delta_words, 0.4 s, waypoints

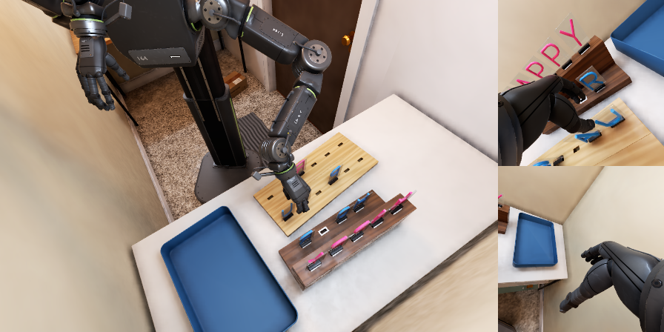R -362 348 459, 0 100 0, -12 0 -99, 81, tips 13 -10 103, 18 89 104, 3 90 105, -11 90 102, -24 88 86. L 44 723 309, 1 100 0, -59 1 81, 40, tips 12 -13 105, 20 -66 106, 5 -66 105, -9 -34 55, -18 -33 50. Base. Camera 865, -12 84 53, 99 14 0

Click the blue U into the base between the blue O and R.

R near 1 tipaway 0 L left 20 down 6 away 3 tipaway 0 open 1t500500500i500500500m500501500r500500500l500500500 B500500500
